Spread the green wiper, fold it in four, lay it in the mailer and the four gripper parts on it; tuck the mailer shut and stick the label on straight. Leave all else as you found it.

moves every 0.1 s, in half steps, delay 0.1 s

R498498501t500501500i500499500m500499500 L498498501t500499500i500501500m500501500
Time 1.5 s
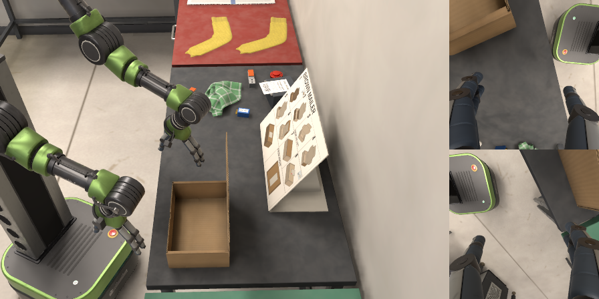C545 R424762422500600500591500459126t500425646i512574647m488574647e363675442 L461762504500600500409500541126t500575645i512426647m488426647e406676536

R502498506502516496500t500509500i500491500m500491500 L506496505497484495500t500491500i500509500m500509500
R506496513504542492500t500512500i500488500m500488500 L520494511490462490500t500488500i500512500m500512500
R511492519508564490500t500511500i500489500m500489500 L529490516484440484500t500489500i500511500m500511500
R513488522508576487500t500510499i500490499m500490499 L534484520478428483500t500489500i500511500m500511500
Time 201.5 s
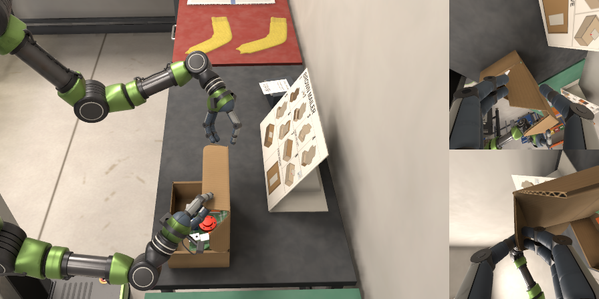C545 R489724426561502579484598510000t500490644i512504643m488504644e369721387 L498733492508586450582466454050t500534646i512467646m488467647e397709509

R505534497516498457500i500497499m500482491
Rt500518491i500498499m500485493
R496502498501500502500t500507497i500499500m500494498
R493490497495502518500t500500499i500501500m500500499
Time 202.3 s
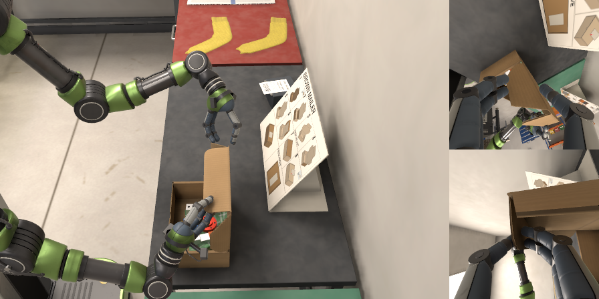C545 R489728426559482578507598518002t500486645i512504643m488506645e377720387 L498733493508586450582466454050t500534646i512467646m488467647e397710509

R496472498487502541500t500478500i500524503m500523502
R493468493489502540500t500476500i500523503m500521502
R480470475492502527500t500480499i500517502m500515501
R462472453496502515500t500493500
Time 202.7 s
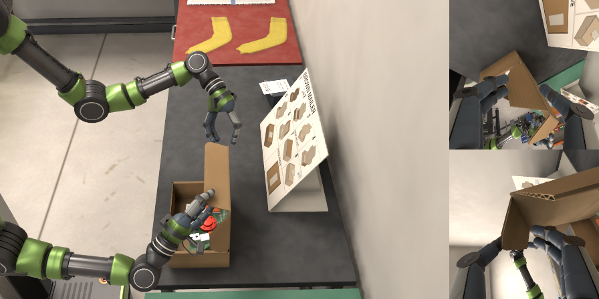C545 R489724426562503579483598510042t500466645i512524646m488526647e367721387 L498733492508586450582466454050t500534646i512467646m488467647e397709509

R448476436t500504500
R443478430500500503500t500508501
R456484431490494510500
R476492434477490519500
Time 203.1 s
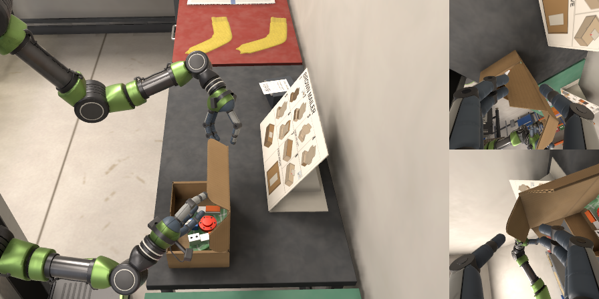C545 R482720417562509578476597509053t500462645i512532647m488533647e358722387 L498733492508586450582466454050t500534646i512467646m488467647e397709509

R503498439464486533500t500502500
R526504443457486543500
R547508445457486550500
R561514445459488556500
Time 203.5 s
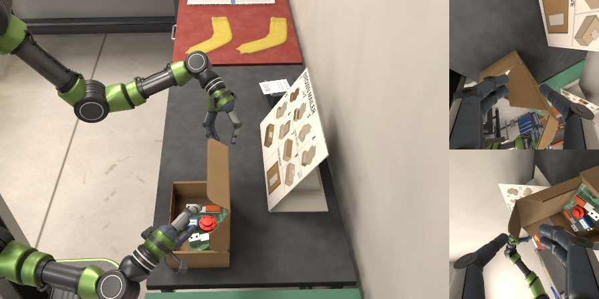C545 R480720408556526579465593495050t500465646i512533647m488533647e361722386 L498733492508586450582466454050t500534646i512467646m488467647e397709509

R572524449460490558500
R577534456459490560500
R573540471457490557500
R563540485456492555500
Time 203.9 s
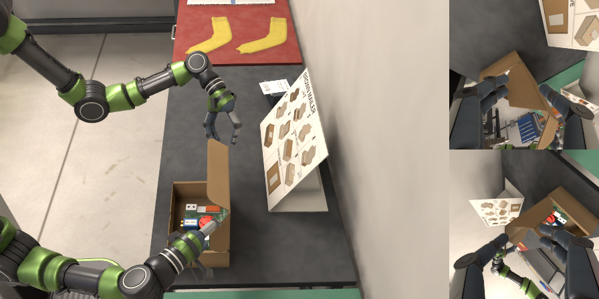C545 R491725398534561572437571469050t500466645i512533647m488533647e380718380 L498733492508586450582466454050t500534646i512467646m488467647e397709509

R546534509456494545500
R528526529462498536500
R515516531473498521500
R505508521485500510500
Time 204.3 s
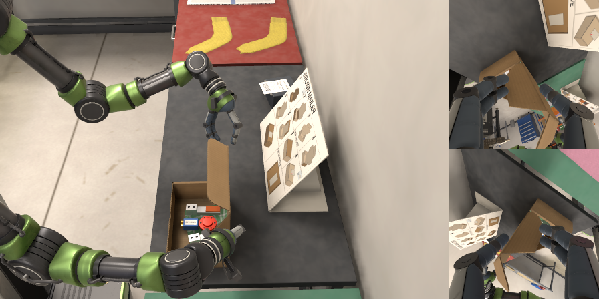C545 R500732398510583556423542452050t500466645i512533647m488533647e398712378 L498733492508586450582466454050t500534646i512467646m488467647e397710509

hold
hold
R497498500
R497498500500500500500
